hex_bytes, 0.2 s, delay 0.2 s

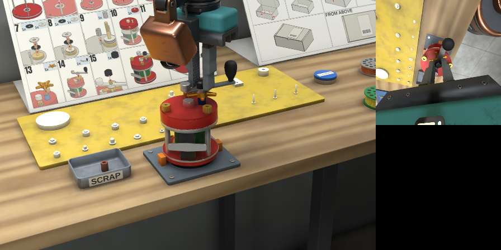R 10 372 890, 0 100 0, 81 0 -58, 17. Base. Camera 515, -1 45 89, 100 3 0

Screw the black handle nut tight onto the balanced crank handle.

7FD7FE8058117FDD1DEB0800800800
